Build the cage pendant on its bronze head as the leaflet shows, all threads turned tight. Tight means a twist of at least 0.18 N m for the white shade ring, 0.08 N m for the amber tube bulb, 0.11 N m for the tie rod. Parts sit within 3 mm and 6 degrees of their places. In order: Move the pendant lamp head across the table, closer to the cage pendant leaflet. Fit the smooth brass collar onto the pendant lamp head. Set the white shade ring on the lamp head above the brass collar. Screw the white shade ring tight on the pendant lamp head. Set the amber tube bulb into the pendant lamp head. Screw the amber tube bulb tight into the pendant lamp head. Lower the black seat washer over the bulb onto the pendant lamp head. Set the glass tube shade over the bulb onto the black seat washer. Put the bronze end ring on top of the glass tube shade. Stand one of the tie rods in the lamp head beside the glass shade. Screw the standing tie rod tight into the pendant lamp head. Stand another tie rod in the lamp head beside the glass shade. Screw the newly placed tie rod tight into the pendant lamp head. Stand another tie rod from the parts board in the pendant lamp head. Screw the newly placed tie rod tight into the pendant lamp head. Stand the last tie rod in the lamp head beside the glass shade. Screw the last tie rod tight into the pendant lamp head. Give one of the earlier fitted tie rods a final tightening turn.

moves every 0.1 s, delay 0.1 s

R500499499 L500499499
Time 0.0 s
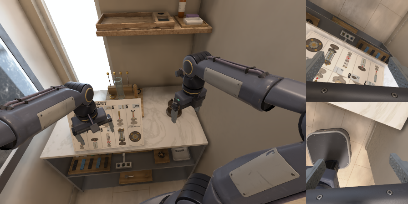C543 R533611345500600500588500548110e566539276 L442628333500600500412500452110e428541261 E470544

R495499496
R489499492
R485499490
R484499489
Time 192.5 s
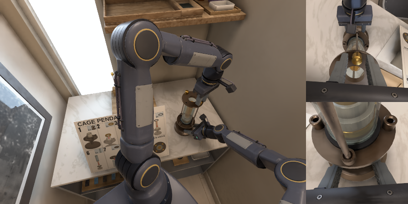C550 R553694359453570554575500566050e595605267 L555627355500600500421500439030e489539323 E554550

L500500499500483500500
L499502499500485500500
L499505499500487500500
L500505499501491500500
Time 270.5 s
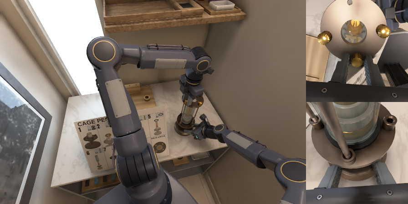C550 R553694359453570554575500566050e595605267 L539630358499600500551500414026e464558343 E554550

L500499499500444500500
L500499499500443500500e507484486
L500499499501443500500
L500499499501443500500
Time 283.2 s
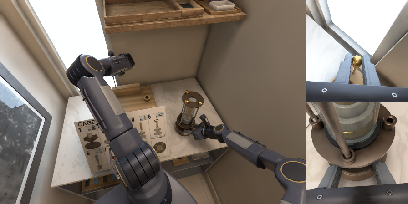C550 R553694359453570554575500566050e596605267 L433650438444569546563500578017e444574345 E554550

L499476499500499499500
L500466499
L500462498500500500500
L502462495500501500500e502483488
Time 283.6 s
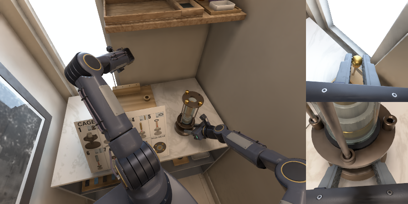C550 R553694359453570554575500566050e596605267 L433641438444570545563500578017e445570342 E554550

L506463490500503500500
L519473479500508500500
L533482468501514500500
L541492462500517500500e511463463
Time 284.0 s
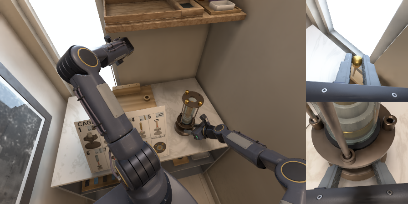C550 R554694359453570554575500566050e596605267 L437627433447570548567500574017e446559334 E554550

L542499461500517500500e515468466
L542501463500517500500
L545501462500518500500
L546501462499519500500
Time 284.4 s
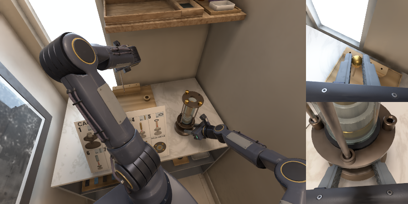C550 R553694359453570554575500566050e596605267 L455625417461569561584500554017e453544319 E554550

L544500463499518500500
L545496464500518499500e554478464
L547492465500518499500e550483461
L549484470500518499500e536489459
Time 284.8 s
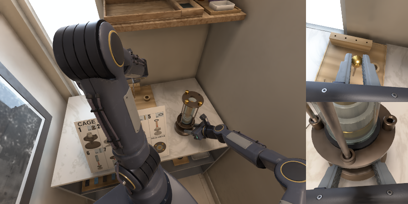C550 R553694359453570554575500566050e595605267 L474625401479569569596500529017e475532303 E554550

L547479475499516500500
L545474481500515500500
L541473486500513500500
L540468490500512500500
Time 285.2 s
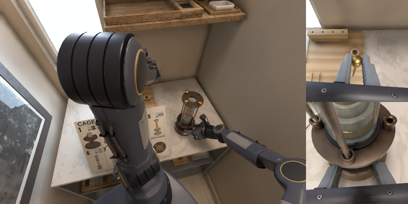C550 R553694359453570554575500566050e595605267 L494616389496569572600500505017e482529286 E554550

L542462493500512500500
L541458496500511499500
L540455499500510499500
L539455500500510500500e490502506
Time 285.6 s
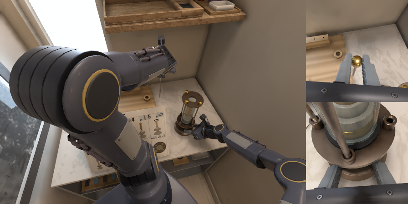C550 R553694359453570554575500566050e595605267 L514598386510569571599500486017e471530281 E554550

L539454500500510500500e494502511
L540454500500510500500e494501516
L539455499500510500500
L542461495500509500500
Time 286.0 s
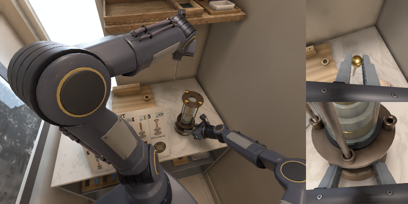C550 R553694359453570554575500566050e595605267 L530581386519570569596500473017e469530285 E554550

L547470488501509499500
L545489481501508499500
L541510473501505500500
L533522472
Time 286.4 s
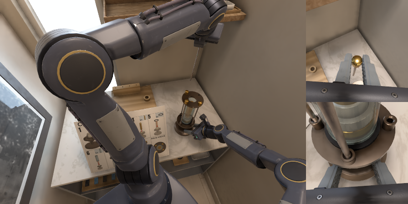C550 R553694359453570554575500566050e595605267 L549569381528570566592500461017e468531297 E554550

L521522478
L511515486500501499500
L504506493
hold
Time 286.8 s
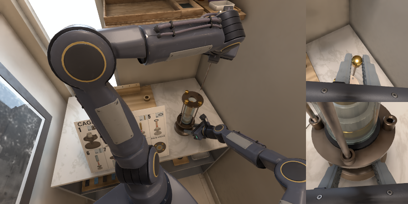C550 R553694359453570554575500566050e595605267 L559578372530569566591500459017e469533303 E554550

hold
hold
hold
L497505500498500501500
L496510500497500501500
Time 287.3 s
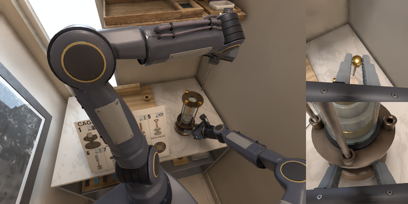C550 R553694359453570554575500566050e595605267 L559578371530569566591500458017e469533303 E554550

L497512499
L498512499
L499518499
L500525499
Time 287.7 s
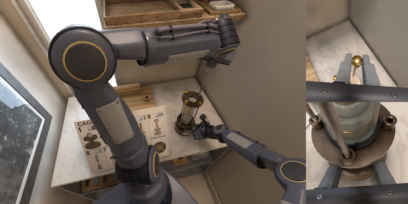C550 R553694359453570554575500566050e595605267 L558583372530571564591499458017e469533304 E554550

L500528499
L499528499
L499529498
L500527498
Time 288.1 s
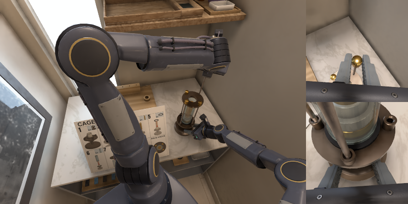C550 R553694359453570554575500566050e595605267 L558595372530571564591499458017e470534307 E554550

L500528498
L500528499
L500528499e503510524
L500528499
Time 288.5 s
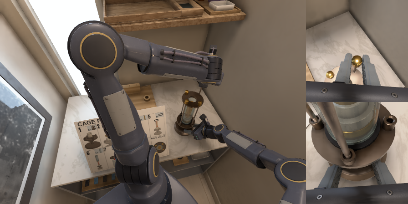C550 R553694359453570554575500566050e595605267 L558610372530571564591499458017e471537317 E554550

L499529499
L500527498
L499523498
L499519498
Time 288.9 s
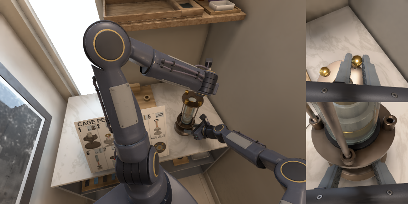C550 R553694359453570554575500566050e595605267 L558621372530571564591499458017e473540324 E554550

L499515499
L500509499
L500504499
hold
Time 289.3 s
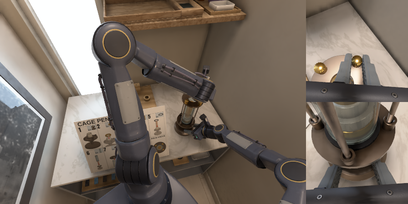C550 R553694359453570554575500566050e595605267 L558628371530571564591499458017e475543329 E554550

L500500499
hold
L500500499500500500513
hold
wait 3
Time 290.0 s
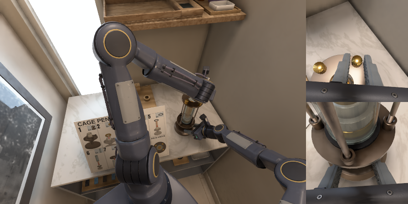C550 R553694359453570554575500566050e595605267 L558628371530571564591499458029e475543330 E554550

hold
L499499499499500501500
L499498499495500502500
L500497499490500502500
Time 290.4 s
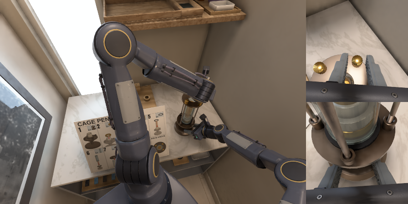C550 R553694359453570554575500566050e595605267 L558628371529573562591500458030e475543330 E554550

L501498499487501503500
L500498499485501504500
L500499498479501507500e499513518
L499499498472500511500
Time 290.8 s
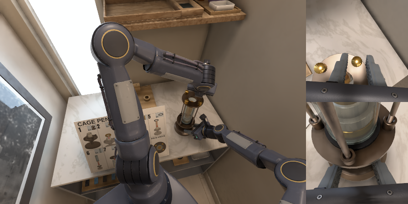C550 R553694359453570554575500566050e595605267 L558627371524586546591496458030e474544330 E554550

L499499497469496513500
L499498496471489512500
L499499496480472507500
L499499497489456503500
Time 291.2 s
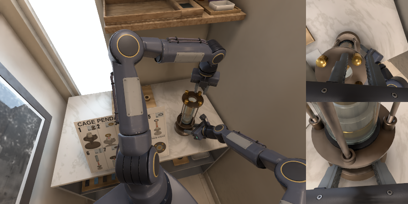C550 R553694359453570554575500566050e595605267 L557627371506600507596496472030e479554343 E554550

L499499498495447501500e510498499
L499499500498444501500
L499499500498442501500
L500498499499441500500
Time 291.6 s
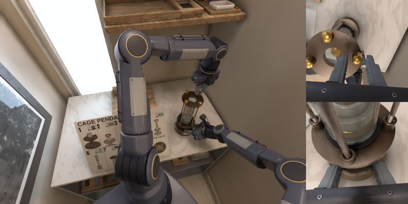C550 R553694359453570554575500566050e595605267 L557627370500600500581499559030e485553343 E554550

L500499499500441500500
L500499499500443500500e506496495
L500499499499443500500
L499500499499442500500
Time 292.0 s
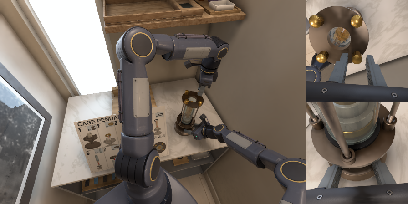C550 R553694359453570554575500566050e595605267 L557627370500600500516500599030e487550340 E554550

L500499498500442500500
L500499499500441501500
L500499499500441501500
L500500499500442500500e504497496
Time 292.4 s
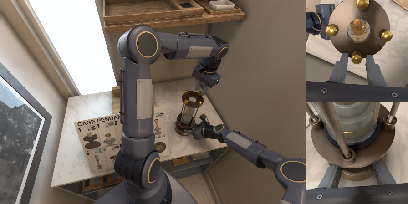C550 R553694359453570554575500566050e595605267 L557627371500600500434500575030e489548337 E554550

L500500499500443500500
L499500499500442500500
L500499499501445500500
L500499499501450500500
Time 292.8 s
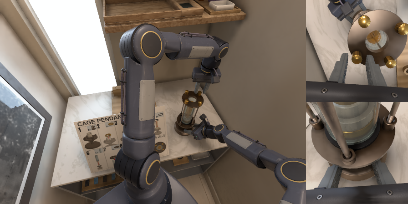C550 R553694359453570554575500566050e595605267 L557627370500600500400500497030e492546334 E554550

L500499499500464500500
L500500498500474500500
L499500499500480500500
L500499499500482500500
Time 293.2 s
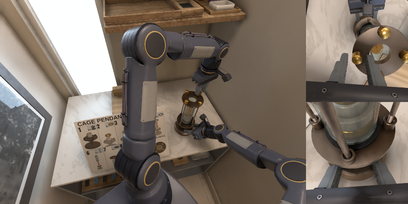C550 R553694359453570554575500566050e595605267 L557627370500600500416499446030e493544332 E554550

L500499499500483500500e500500501
L500500499500483500500
L499501499500483500500
L500500499500483500500
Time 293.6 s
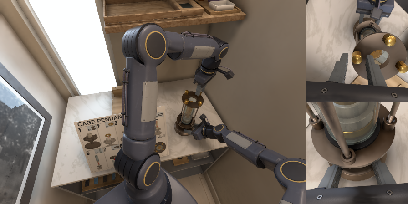C550 R553694359453570554575500566050e595605267 L557627370500600499431499428030e494544332 E554550

L499503499500485500500
L500505499501489500500
L500504499501494500500
hold
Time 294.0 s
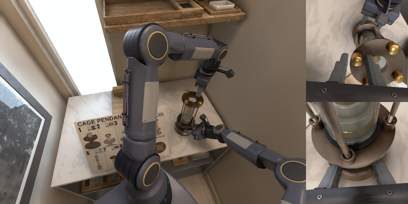C550 R553694359453570554575500566050e595605267 L557629370500600500447500415030e494544331 E554550

hold
hold
L500499499500500500496
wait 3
L500500498500500500497
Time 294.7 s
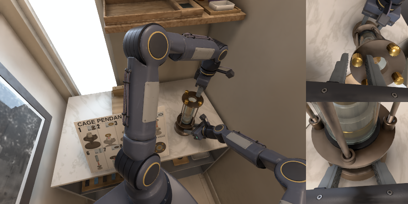C550 R553694359453570554575500566050e595605267 L557629370500600500447500415026e495544331 E554550

hold
L500499499500500500497
hold
L500499499500500500497
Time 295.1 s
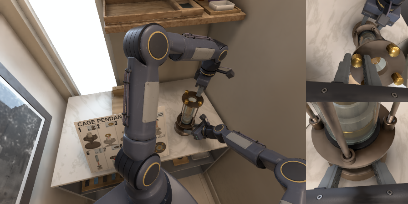C550 R553694359453570554575500566050e595605267 L557629370500600500447500415020e495544331 E554550

hold
L500499499500500500497
hold
L500499499500500499497
L500499499500504499497
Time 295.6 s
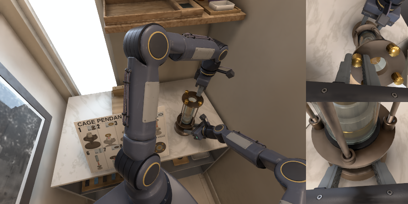C550 R553694359453570554575500566050e595605267 L557629370500600500447500415017e495544331 E554550

L500499499500525500497
L500500499500547500497
L500500499500556500497
L500500499500558500497e494506509
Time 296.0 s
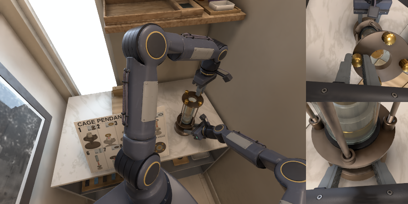C550 R553694359453570554575500566050e595605267 L557629370500600500409500458017e493545333 E554550

L500500499500558500497
L500500499500559500497
L500500499500558499497
L500500499500557499497
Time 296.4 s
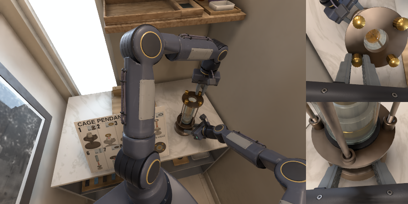C550 R553694359453570554575500566050e595605267 L557629370500600500409500542017e491547336 E554550

L500500499500558500500e494508509
L500500499500558500500
L500499499500558500500
L500499499500558500500
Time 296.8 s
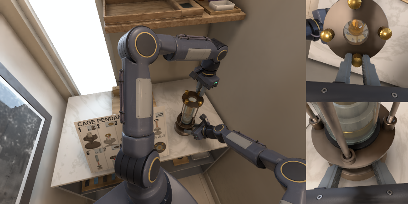C550 R553694359453570554575500566050e595605267 L557629370500600500475500597017e489550339 E554550

L500499499500558499500
L500499499500559499497e494509509
L500500499500559500500
L500500499500558500500
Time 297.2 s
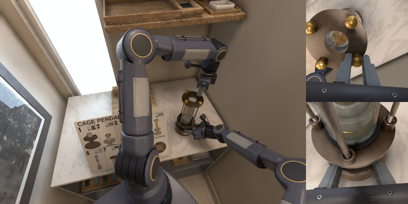C550 R553693359453570554575500566050e595604267 L557629370500600499550501587017e487552342 E554550

L500500499500557500500
L500500499500559499500e494510510
L500500499500559499500
L500499499500558500500
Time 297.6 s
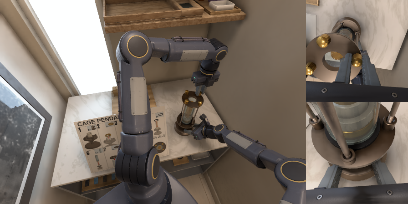C550 R553694359453570554575500566050e595605267 L557629370500600499598500517017e485556345 E554550

L500500499500557500500e495512510
L500500499500558499500
L500500499500559499500
L500500499500553500500
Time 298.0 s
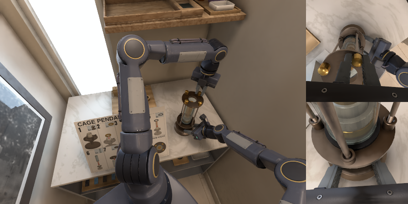C550 R553694359453570554575500566050e595605267 L557629370500600499576500435017e483561349 E554550

L500499499500533500500e498509506
L500499499500513499500
hold
hold
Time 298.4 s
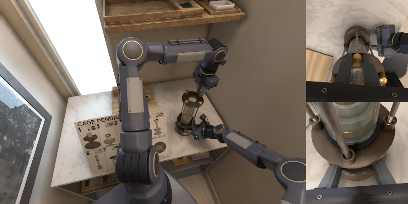C550 R553694359453570554575500566050e595605267 L557629370500600499544499410017e482564352 E554550

L500499499500500500510
L500499499500500500509
hold
hold
L500500498500496500500
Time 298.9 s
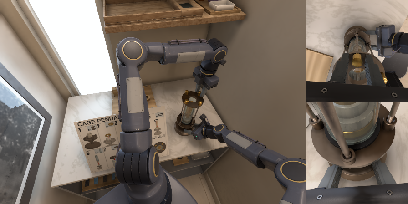C550 R553694359453570554575500566050e595605267 L557629370500600499544499410027e482564352 E554550

L500500498500476500500
L500499499500454500500
L499499499500443500500e504490492
L500499499500442501500
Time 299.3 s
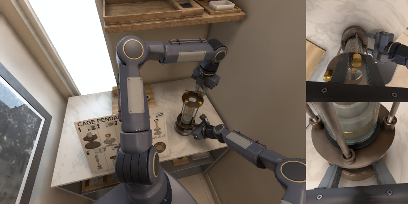C550 R553694359453570554575500566050e595605267 L557629370500600499580499440026e483560349 E554550

L500499499500443501500
L500499499500443500500
L499499499500441500500e504491493
L500499499500441500500
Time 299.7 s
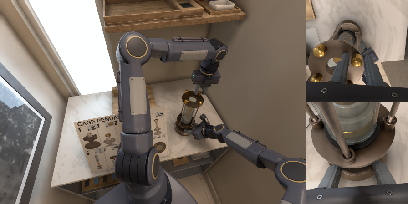C550 R553693359453570554575500566050e595605267 L557629370500600499599500511026e484556346 E554550

L500499498500443501500
L500499498500443501500
L500499499501443500500
L500499499500442500500e504495494
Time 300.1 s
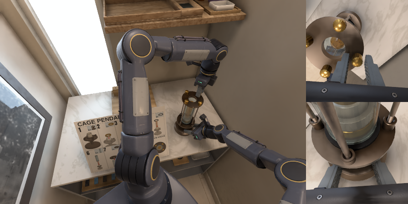C550 R553694359453570554575500566050e595605267 L557629370500600499555501584026e487553342 E554550

L500499499500443500500
L499500500500442500500
L500499499500442500500
L500499499500442500500
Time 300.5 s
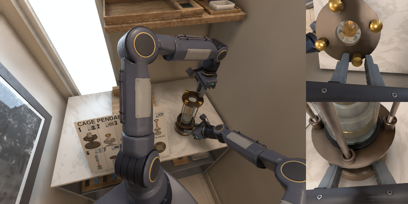C550 R553694359453570554575500566050e595605267 L557629370500600500471500596026e489549339 E554550

L500499499500441500500e505496495
L499499498500441500500
L499500499500442500500
L500499499500442500500
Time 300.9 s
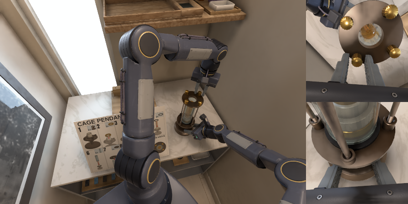C550 R553694359453570554575500566050e595605267 L557629370500600500404500529026e491546335 E554550

L500499499500442500500
L500499499500443500500
L500500499500442500500e504498497
L500499499500446500497
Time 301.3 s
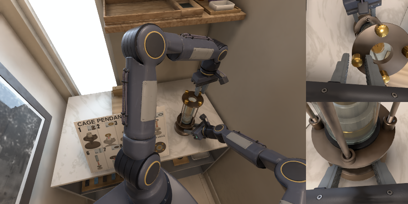C550 R553694359453570554575500566050e595605267 L557629370500600500411500455026e493545333 E554550

L500499499500467500500
L500499499500489500497
L499500499500499500497
L499499499500500500497
